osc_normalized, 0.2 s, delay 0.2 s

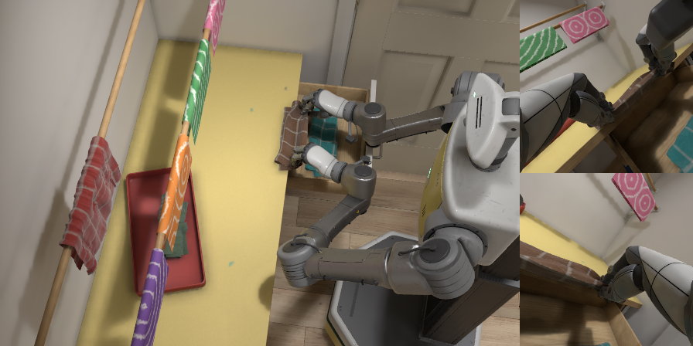R 501 -348 786, 59 -14 -79, 77 -19 61, 0, tips 17 39 136, 27 53 135, 6 57 137, -11 51 131. L 478 -175 788, 58 -19 -79, -75 25 -61, 0, tips 17 -42 136, 27 -54 136, 8 -57 137, -12 -52 131. Base. Camera 344 764 2441, 13 -46 -88, -96 -27 0

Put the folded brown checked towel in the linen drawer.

[-0.054, -0.019, 0.043, -0.012, -0.006, -0.001, 1.00, 0.000, 0.000, 0.000, 0.000, 0.000, 0.000, 0.000, 0.000, 0.000, 0.000, 0.000, 0.000, -0.057, -0.023, 0.045, 0.006, -0.006, 0.000, 0.99, 0.000, -0.001, 0.000, 0.000, 0.000, 0.000, 0.000, 0.000, 0.000, 0.000, 0.000, 0.000, 0.000, 0.000, 0.000]
